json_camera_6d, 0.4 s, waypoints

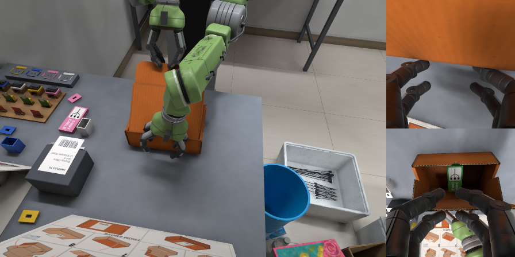R -78 -195 680, -8 88 47, 99 12 -6, 14, tips 19 -15 146, 18 15 146, -18 15 147, -18 -15 146. L -93 53 683, -29 56 78, 95 28 15, 59, tips 18 38 147, 18 -38 147, -18 -38 147, -18 38 146. Base. Camera 634, 3 -62 -79
{"right": {"position": [-0.078, -0.195, 0.680], "rotation": [0.108, -0.456, 0.883, 0.991, 0.123, -0.058], "gripper": 0.014, "thumb": [0.019, -0.015, 0.146], "index": [0.018, 0.015, 0.146], "middle": [-0.018, 0.015, 0.147], "ring": [-0.018, -0.015, 0.146]}, "left": {"position": [-0.093, 0.053, 0.683], "rotation": [0.130, -0.779, 0.613, 0.949, 0.277, 0.151], "gripper": 0.059, "thumb": [0.018, 0.038, 0.147], "index": [0.018, -0.038, 0.147], "middle": [-0.018, -0.038, 0.147], "ring": [-0.018, 0.038, 0.146]}, "base": [0.000, 0.000, 0.000]}

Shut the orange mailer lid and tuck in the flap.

{"right": {"position": [-0.079, -0.195, 0.680], "rotation": [0.106, -0.454, 0.885, 0.991, 0.123, -0.056], "gripper": 0.014, "thumb": [0.019, -0.015, 0.146], "index": [0.018, 0.015, 0.146], "middle": [-0.018, 0.015, 0.146], "ring": [-0.018, -0.015, 0.147]}, "left": {"position": [-0.092, 0.052, 0.686], "rotation": [0.129, -0.776, 0.617, 0.948, 0.278, 0.152], "gripper": 0.059, "thumb": [0.018, 0.038, 0.147], "index": [0.018, -0.038, 0.147], "middle": [-0.018, -0.038, 0.147], "ring": [-0.018, 0.038, 0.146]}, "base": [0.000, 0.000, 0.000]}
